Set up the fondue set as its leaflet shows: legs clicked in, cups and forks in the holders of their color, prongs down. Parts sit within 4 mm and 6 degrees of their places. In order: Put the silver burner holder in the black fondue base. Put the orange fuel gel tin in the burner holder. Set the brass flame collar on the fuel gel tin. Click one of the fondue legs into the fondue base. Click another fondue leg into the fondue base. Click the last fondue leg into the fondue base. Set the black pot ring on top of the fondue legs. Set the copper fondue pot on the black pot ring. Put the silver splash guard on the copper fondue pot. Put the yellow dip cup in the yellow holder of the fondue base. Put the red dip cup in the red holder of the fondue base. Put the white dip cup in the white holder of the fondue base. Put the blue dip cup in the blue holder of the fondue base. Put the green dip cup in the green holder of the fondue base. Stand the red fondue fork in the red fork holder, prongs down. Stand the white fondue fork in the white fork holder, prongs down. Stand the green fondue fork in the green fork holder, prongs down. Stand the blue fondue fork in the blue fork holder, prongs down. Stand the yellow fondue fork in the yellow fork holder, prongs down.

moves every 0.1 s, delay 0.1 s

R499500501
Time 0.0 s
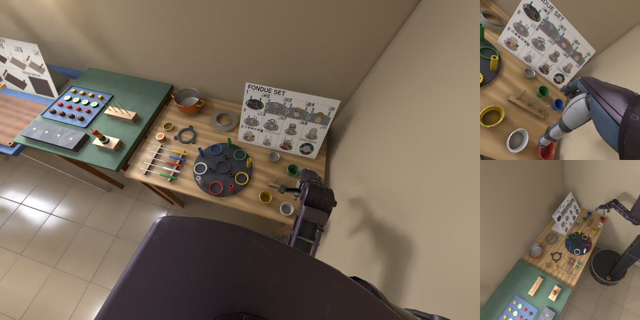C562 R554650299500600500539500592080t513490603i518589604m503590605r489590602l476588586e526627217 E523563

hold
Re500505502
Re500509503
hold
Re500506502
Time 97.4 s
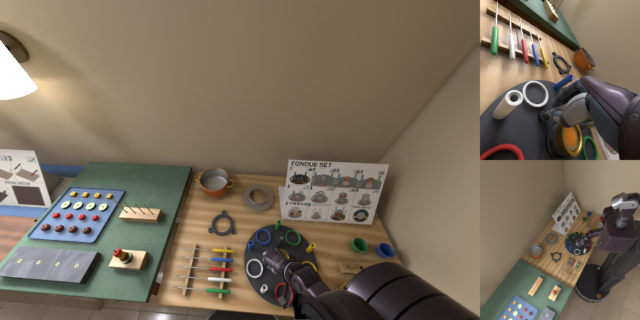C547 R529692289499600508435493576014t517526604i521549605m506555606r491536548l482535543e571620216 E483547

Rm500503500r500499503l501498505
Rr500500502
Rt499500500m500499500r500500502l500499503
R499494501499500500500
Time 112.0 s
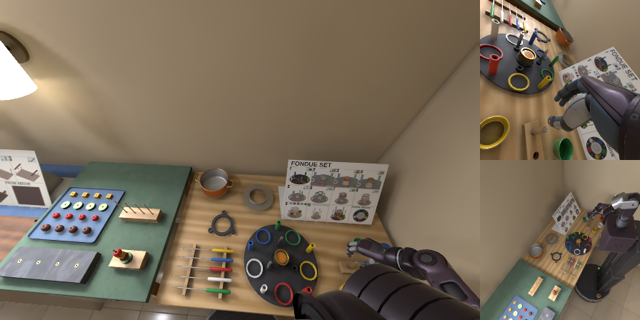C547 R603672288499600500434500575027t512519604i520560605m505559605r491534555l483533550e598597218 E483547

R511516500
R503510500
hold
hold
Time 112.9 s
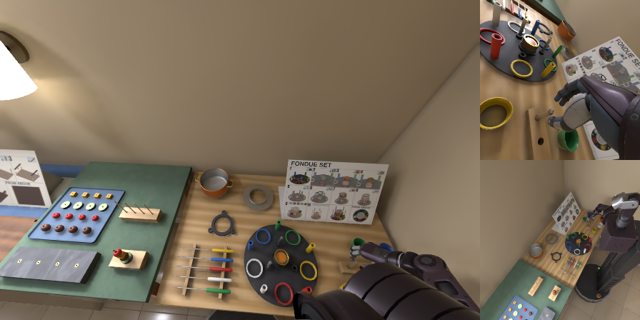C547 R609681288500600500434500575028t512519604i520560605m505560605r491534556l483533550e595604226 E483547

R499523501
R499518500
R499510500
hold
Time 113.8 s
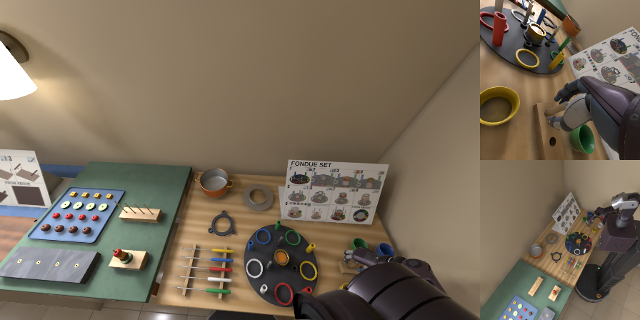C547 R608693288500600499433501575027t512520604i520559605m505559605r491534556l483533550e592610232 E483547

Rt500504500i500494500m500495500
Rt500503500i500495500m500495500
Rt500503500i500494500m500495500
Rt500504500i500494500m500495500
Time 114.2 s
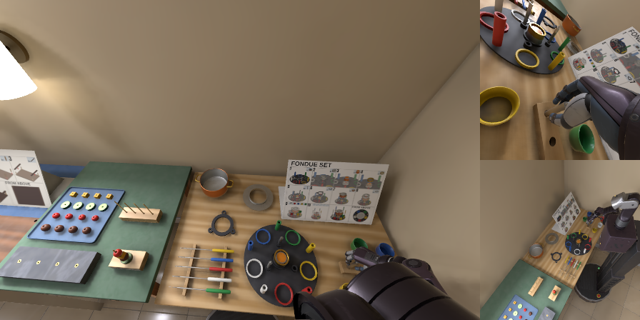C547 R609693288500600499433501575014t513525604i520552606m505552605r491534556l483533550e592610232 E483547

Rt500504500i500494500m500495500
Rt500504500i500494500m500495500
Rt500501500i500497500m500499500
Rt501506498i499497498m500498498r500500499l500500499
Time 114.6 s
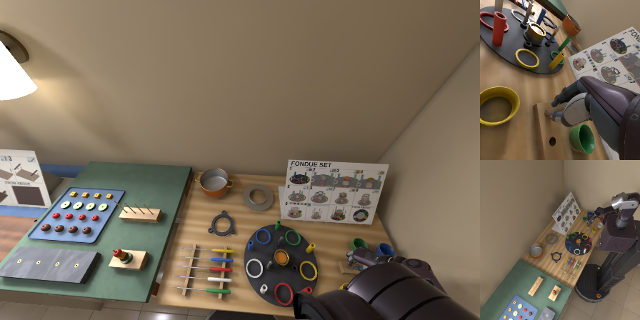C547 R609693288500600499433501575006t513528605i520546606m506548606r491534556l483533550e592610232 E483547

Rt501507497r500500497l500500498
Rt501509497i499496498m499495498
Rt500506499i499497499m499496499l500500498
Rr500500498l500500498
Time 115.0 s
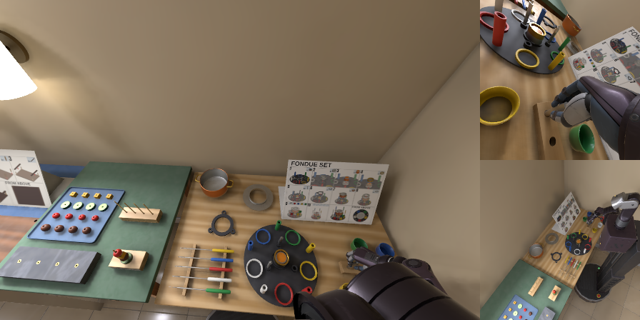C547 R609693288500600499433501575005t513529604i520546605m506548605r491534554l482533549e592610232 E483547

hold
Rr500501498l500501499
R499498501
R499489501
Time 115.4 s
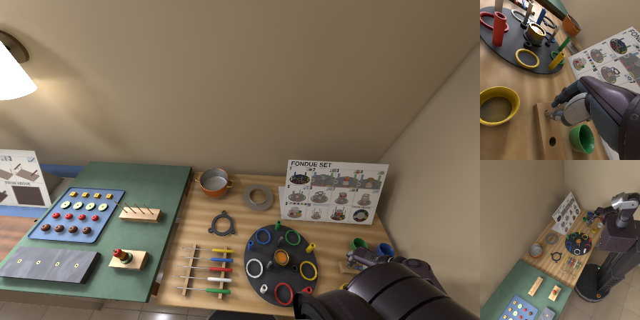C547 R609693288500600499433501575005t512529605i520545605m505547605r492534551l482533546e592610232 E483547

R498479501
R494470500500498500500
R487468499501497500500
R472472499501495500500t500507498m500496498l500500499e508483479
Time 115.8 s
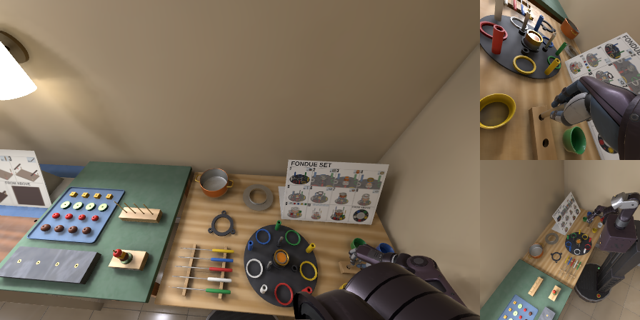C547 R607685288500600499432501574005t512529605i520545605m505547606r492535551l482534546e594606228 E483547

R458480500501494501500t500508498i499496499r500500499e504487480
R447489500501493501500m500495498
R442496500501493501500r500500499l500501499
R440501499501493501500
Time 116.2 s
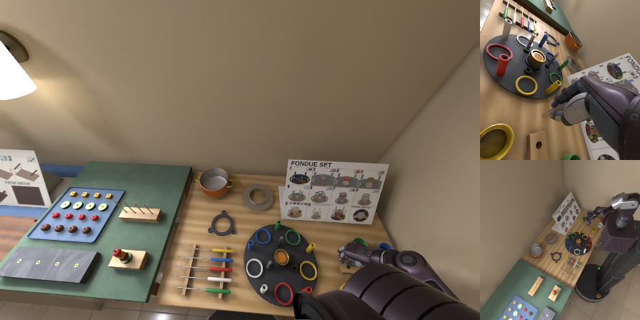C547 R592678288500600500427500568004t512529605i520545606m505547606r492535550l482534545e596601220 E483547

R441503499501493501500r500501499
R442505500501493501500
R444507500501493501500
R451510500500494501500
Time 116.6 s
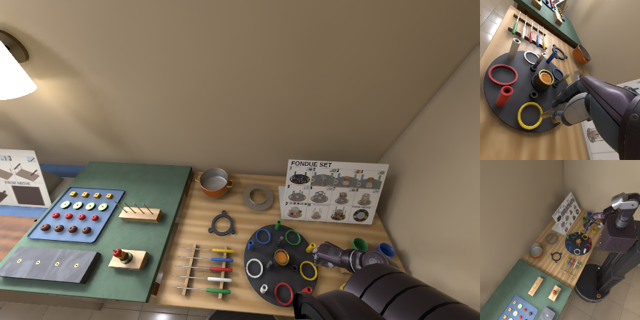C547 R569679288499600501421499561004t512529605i520545606m505547606r492536549l482535545e593603217 E483547

R461512500500495501500
R474513500500496500500
R485513500501497500500
R494508500
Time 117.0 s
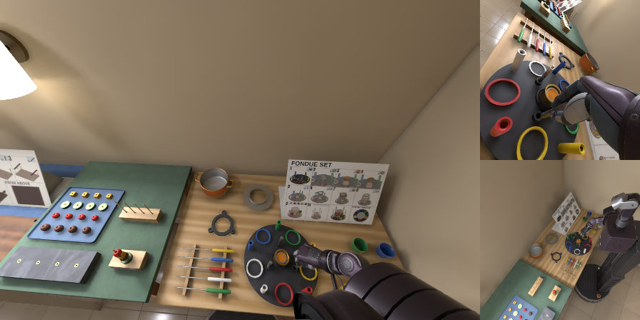C547 R557683288499600502417498556004t512529605i520545606m505547606r492536549l482535545e588609219 E483547

hold
R499500500
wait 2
R499507501498500499500
R499513501
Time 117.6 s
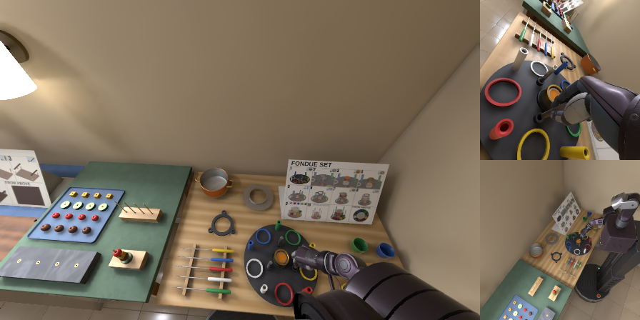C547 R555686288498600502416497555004t512529605i520545606m505547606r492536549l482535545e587610220 E483547

R499515501498500499500
R499511500
R499506500
hold
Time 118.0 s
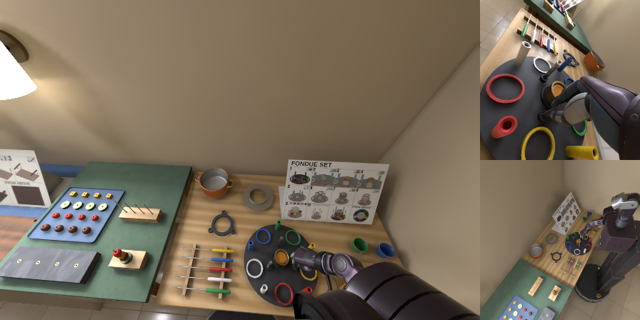C547 R555691287499600500416500555004t512529605i520545606m505547606r492536549l482535545e586612222 E483547

hold
R499500500
hold
R499501500t500513495i499495498m500493496
R500503500t501519493i498492497m500490495r500500499l501500499
R500506500t501519492
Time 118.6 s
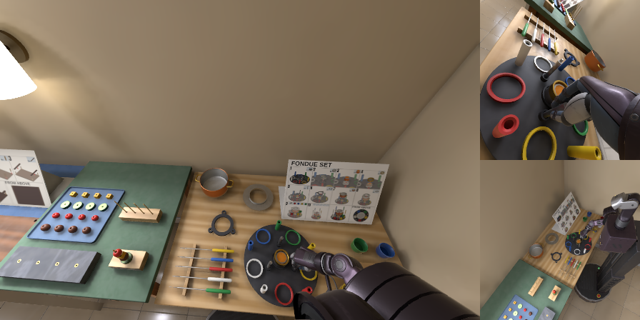C547 R555691287499600500416499555004t512529605i520545606m505547606r492536549l481535545e586612222 E483547

R500507500i498492497r500500498
R500509499l500500499
R501511498
hold
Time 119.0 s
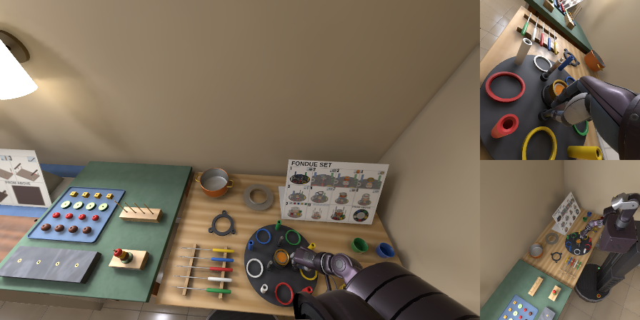C547 R556692288499600501417499555003t512530604i520544605m506548605r492536548l482535544e586613223 E483547

R501508499
Rt503516494i498491496
hold
hold
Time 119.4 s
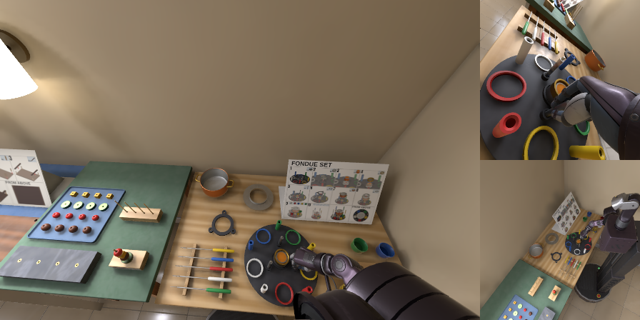C547 R556693288499600501417499555002t512531604i521543605m506548606r492536547l482535543e585613223 E483547

R500503500
R500499500i497493497
R499496501
R498494501
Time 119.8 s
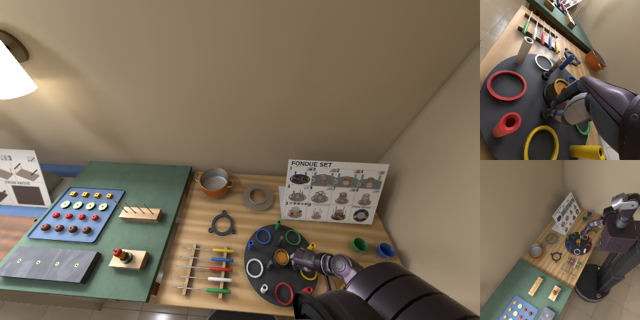C547 R556693288499600500417499555002t513531604i521543605m506549606r492536547l482535543e585613223 E483547

hold
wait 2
Rt501509497i498496498m499494497
R499496501t500501500i500501500m500501500
Rt500498500i500502500m500502500
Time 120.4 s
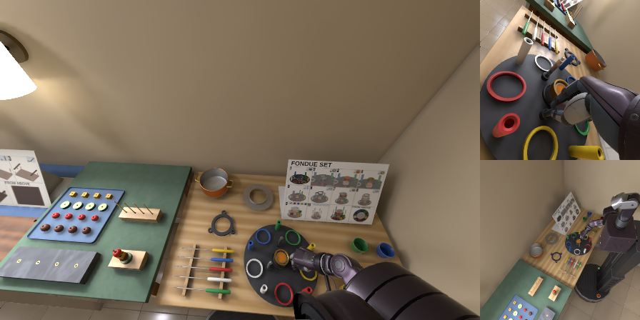C547 R555693287499600500416500555003t513530604i521543605m506548606r492536547l482535543e585613222 E483547

Rt500496500i500504500m500505500
Rt500490499i500513499m500511499r500500501l500500501
Rt500487499i501517499m500511499r500498503l500499503
Rt500493500i499513500m500507499r500499505
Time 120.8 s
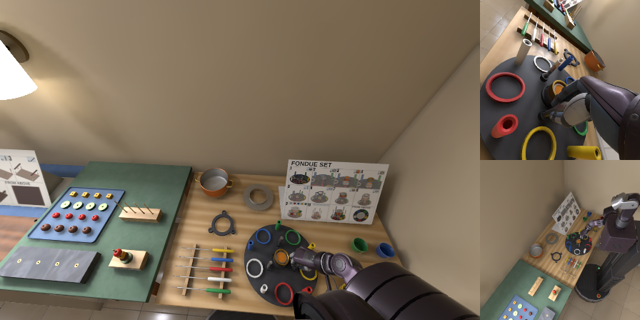C547 R555692288499600500416499555009t512527604i521547605m506552606r492536547l482535543e586613223 E483547

Ri499505501m499502500r500499503l501499504
Rl500500503
Rr500500502
Ri500499500
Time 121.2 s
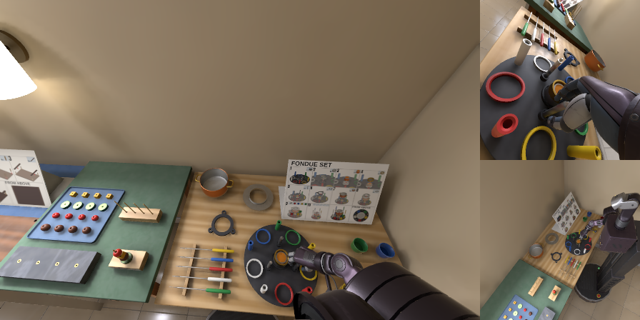C547 R556692288499600500416499555029t513519604i520561606m505560606r492534552l482534548e586613222 E483547

Rl500500501
R499494500r500500502
R499484500
R499476500r500500502
R499473500
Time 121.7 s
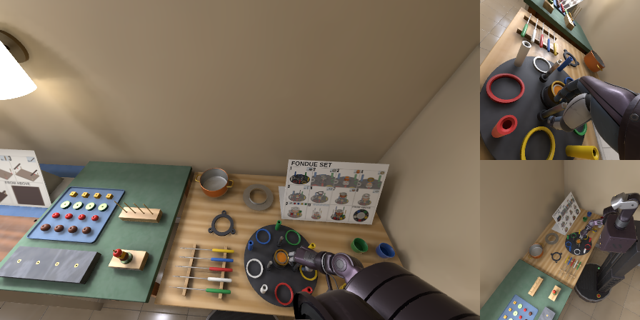C547 R556689288499600500416500555029t513519604i520560606m505560606r492534554l482534549e587611222 E483547

R499475501e506490494
R498480501l501499501
R498487501
R499493500
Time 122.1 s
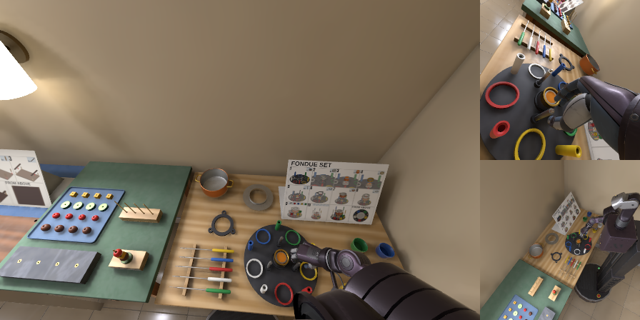C547 R556681288500600500417499555029t513519604i520560606m505560606r492534555l482534549e589608219 E483547

hold
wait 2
Rt500499500i499501500m500499499
Rt500493501i499508501m500492495
Rt500483502i497519501m499483482
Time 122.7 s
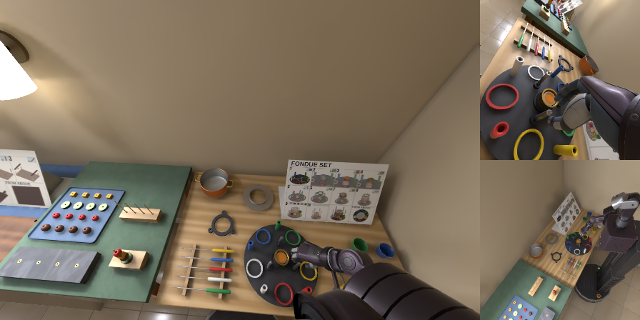C547 R556678288499600500417500555029t513519604i520560606m505560606r492534555l482533550e590607219 E483547

Rt500475500i496525499m500478467
Rt500477498i495521497m500486466
Ri495512497m501495478
Rm501498491
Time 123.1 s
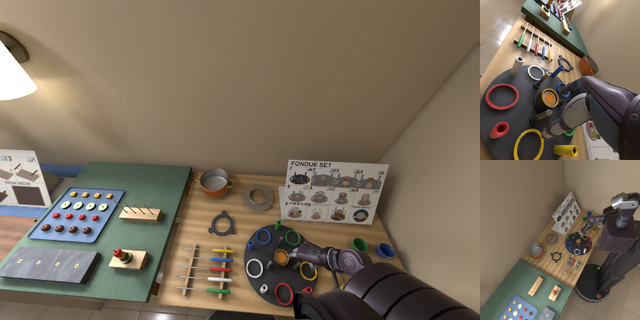C547 R556678288499600500416500555048t512499606i517582606m504539581r492534555l482533550e590607219 E483547

Rm500499495
hold
R495495502t501508500i500491501m500500497
R490486506t501514496i500488497
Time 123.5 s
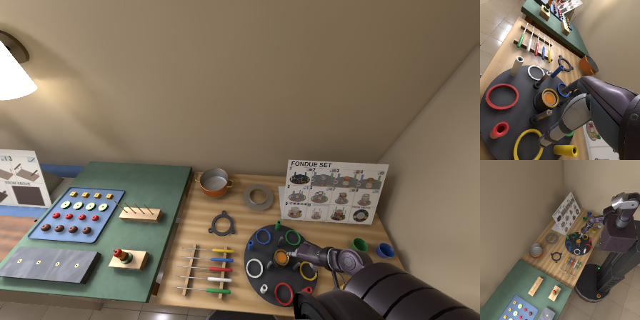C547 R556678288499600500416499555060t512490603i513589604m505536564r492534555l482533550e590607219 E483547

R479483513499500499500t500516490i500489495
R466488521t500513487i500488487
R455497527499500499500t500509495i500493497
R450505531t500512500i501485496m500500498r500500498l500500499e469535528
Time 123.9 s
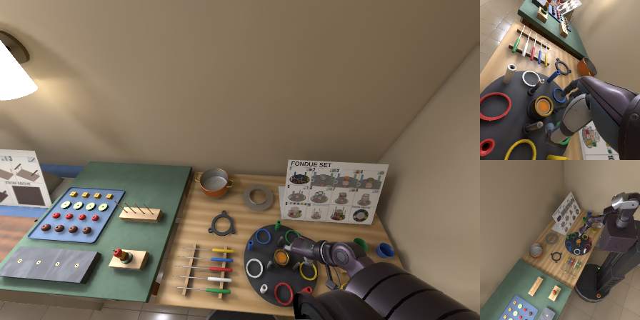C547 R551674291500600500416500555038t513505598i513576601m505536562r492534555l482533550e589610222 E483547

R449510531500500498500t500502498i500498497m500501500r500499500l500500501
R448513531t500508496i501491496m500500499r500500499l500500499
R448514530499500498500t501516493i502486494m500500497r500500498l500500498
R450515530t500497498i500502498m500500501r500500501l500500501
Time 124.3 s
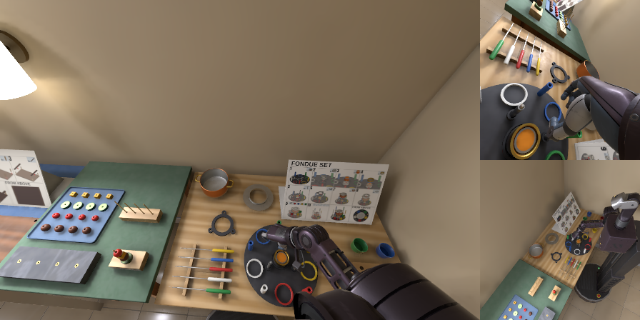C547 R530677304502600499417502555024t513514592i513565593m505537562r492534555l482533550e576623233 E483547

R450517530t500492500i499508499l500500501
R451518530500500499500t499487501r500500502
R451520529
R452523528500501499500e462505536
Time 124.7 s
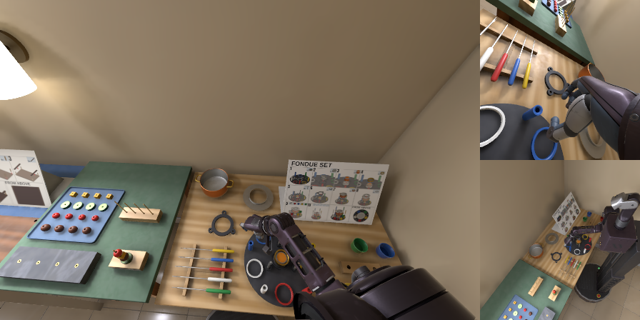C547 R511683315503600497417504555026t513513591i513566592m505537562r492534556l482533550e560630247 E483547

R458526524500500499500e470500536
R468527519500500499500e480497535
R479526512e489495529
R490522506e495496519
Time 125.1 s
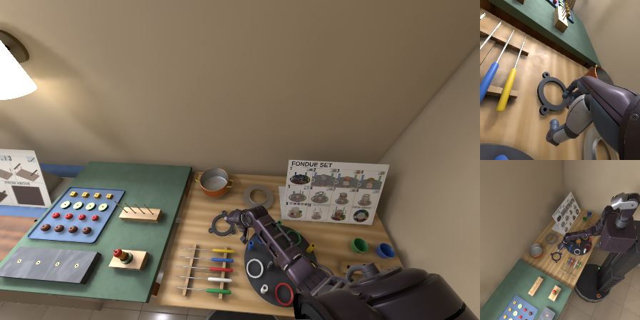C547 R495693325505600497417506555029t513511591i513568592m505537563r492534556l482533550e547631261 E483547

R497514502e497498509
R499507500e498499503
hold
hold
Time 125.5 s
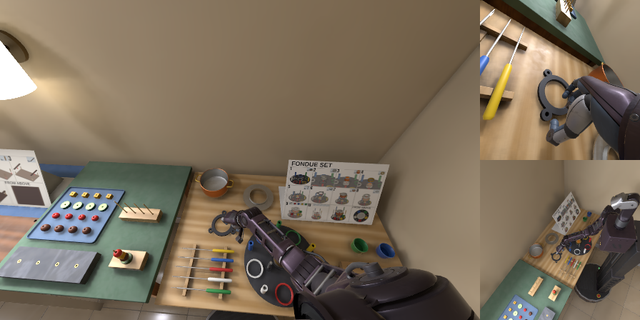C547 R493699327505600497417506555029t513510591i513568592m505537563r492534556l482533550e545630266 E483547

hold
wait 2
R500499498
hold
hold
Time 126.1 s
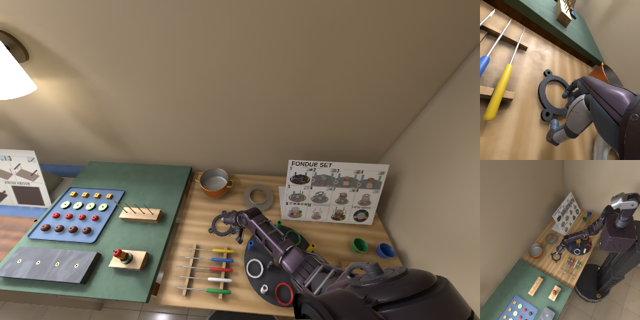C547 R493699327505600497417506555029t513510591i513568592m505537563r492534556l482533550e546630266 E483547

hold
R499513499500500499500
R499525498
R499528498
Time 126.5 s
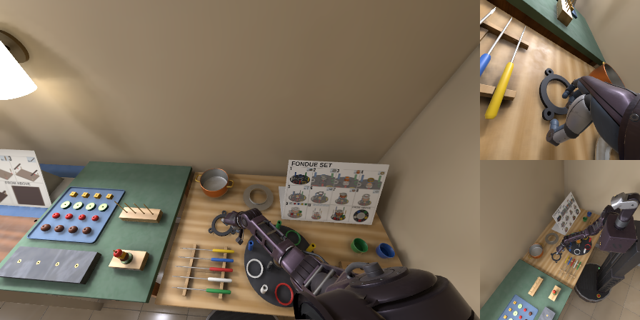C547 R493702326505600497417506555029t513510591i513568592m505537563r492534556l482533550e545630267 E483547

R500520500
R499511500
hold
R500501499
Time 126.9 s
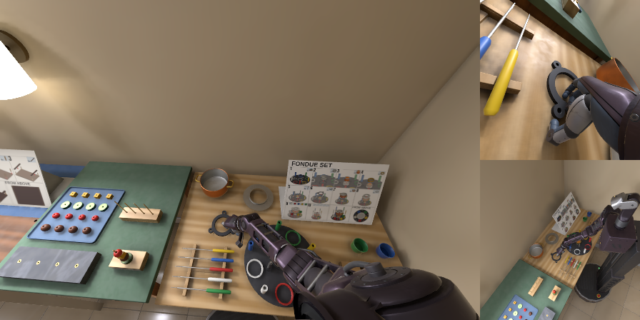C547 R493709326505600497417506555029t513510591i513567591m505537563r492534556l482533550e541629269 E483547

hold
Ri500502501
Rt501506500i501495501
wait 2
Ri500495500
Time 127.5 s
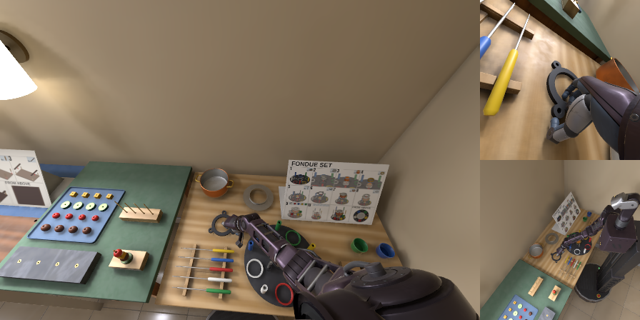C547 R493709327505600497417506555024t513514591i514564591m505537563r492534556l482533550e541629270 E483547

Rt500500499i500495500
Rt499497500i500495500
Rt500498500i500499500
Rt500506498i501493497m500500498r500500499l500500499
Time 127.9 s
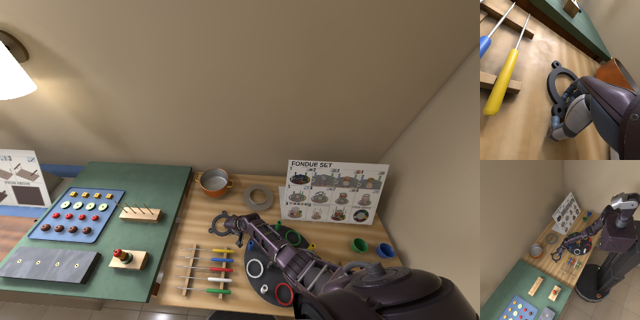C547 R493709327505600497417506555021t513515591i514559591m505537563r492534556l482533550e541629269 E483547

Rt502516496i503486494m500500497r500500497l500500498
Rt502521493i504481490l501500498
Rt502519494m500500497l501500498
Rt502521493i503480490m500500497r500500498l501501498
R499492499r500500498
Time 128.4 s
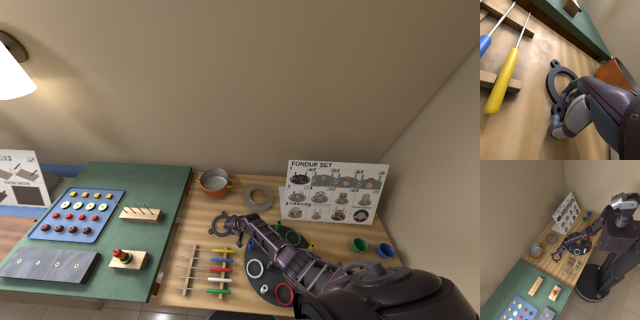C547 R493709326506600497417506555017t514517590i517558591m505537560r492534553l482533548e541629269 E483547

R499480499500500500500m500500497r500500498l500500498
R505465497t503520492i505479488r500500498l500500498
R513454492500500501500
R525452484500500502500m500500498r500500498l500500498
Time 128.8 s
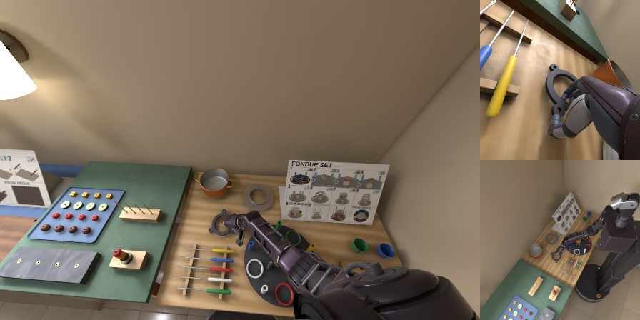C547 R493705326506600496417507555017t513518591i514559592m505537556r492534551l482533546e545630266 E483547

R535456477
R543466472499500502500
R548475470m500501498r500501499l500501499
R550482470499499502500
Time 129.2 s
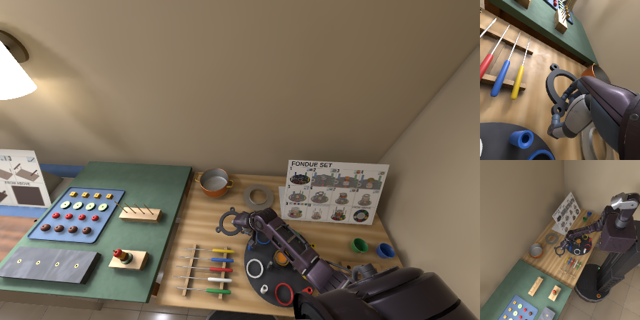C547 R506687318504600496417506555017t514518591i514558592m505537554r492534549l482533544e562628256 E483547

R550485469
R550486469
R551488468499500501500r499501499l500501499e546468471
R551490469499500502500
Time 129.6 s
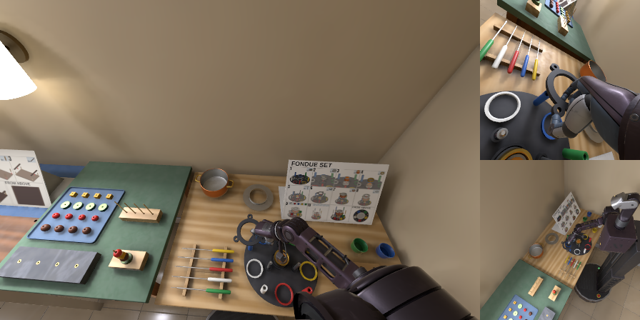C547 R525681306503600495416505555017t514518591i514558592m505538553r492534548l482534543e582620245 E483547

R551492469
R547494471
R542498474500500501500
R531503481
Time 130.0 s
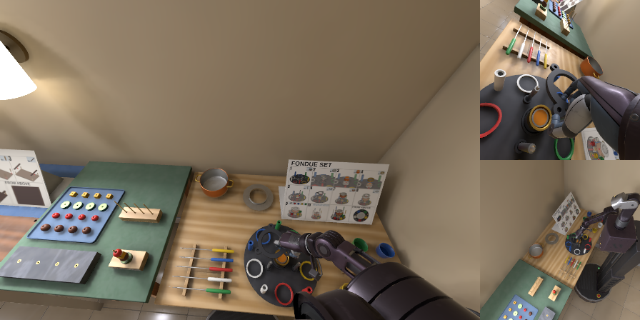C547 R545677294501600494416504555017t514518591i514558592m505538553r491535547l482535543e598604236 E483547

R520507488
R509507494
R503504497
hold
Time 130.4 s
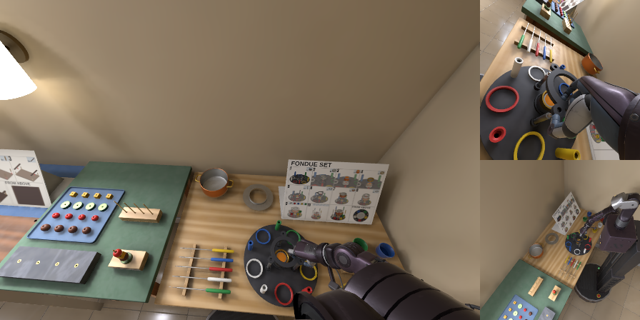C547 R554679289500600494416503555017t514518591i514558592m505538553r491535547l482535543e603597234 E483547

R499500500500499501500
hold
hold
R498498500
